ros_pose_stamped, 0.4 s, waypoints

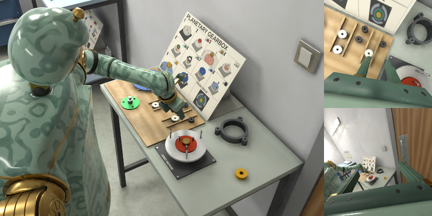R 414 -332 1318, 39 92 -7, 92 -39 -6, 110. L 390 413 891, 31 23 -92, 59 -81 -1, 42. Base. Camera 256 -589 1867, 5 73 -69, 100 -7 0
right_pose: {position: {x: 0.4141, y: -0.3319, z: 1.3182}, orientation: {x: -0.621, y: -0.386, z: -0.557, w: 0.394}}
right_gripper: {position: 0.1100}
left_pose: {position: {x: 0.3897, y: 0.4125, z: 0.8909}, orientation: {x: -0.933, y: -0.301, z: -0.187, w: 0.065}}
left_gripper: {position: 0.0420}
base: {forward: 0.0000, left: 0.0000, turn_left: 0.000}

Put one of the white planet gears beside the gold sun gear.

right_pose: {position: {x: 0.4140, y: -0.3316, z: 1.3182}, orientation: {x: -0.621, y: -0.386, z: -0.557, w: 0.394}}
left_pose: {position: {x: 0.3829, y: 0.4528, z: 0.8572}, orientation: {x: -0.923, y: -0.330, z: -0.185, w: 0.074}}
base: {forward: 0.0000, left: 0.0001, turn_left: 0.000}
